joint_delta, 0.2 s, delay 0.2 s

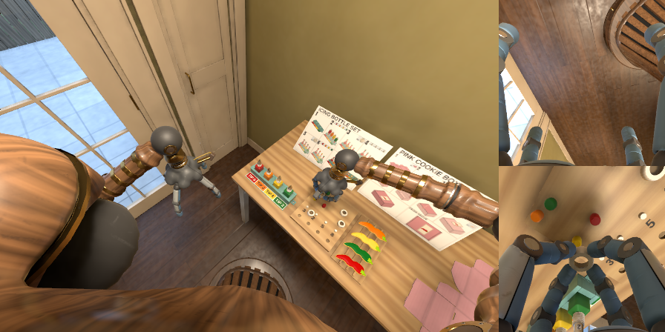R joints 51 71 -114 107 64 -74 -78, 583 -209 108, 0 -1 -100, -79 61 -1, 28, tips 0 -25 178, 23 0 179, 0 24 178, -25 0 178. L joints -82 -52 77 147 58 -115 136, 365 340 268, -1 0 -100, 0 -100 0, 195, tips 0 110 179, 110 0 179, 0 -110 179, -110 0 179. Torso joints 523. Base. Camera 103 21 935, 53 16 -83, 29 -96 0

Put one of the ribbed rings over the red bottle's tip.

R387532542478553485334485t500507497i488500495m500490495r511500495 L502500500501500501499500 B500500500
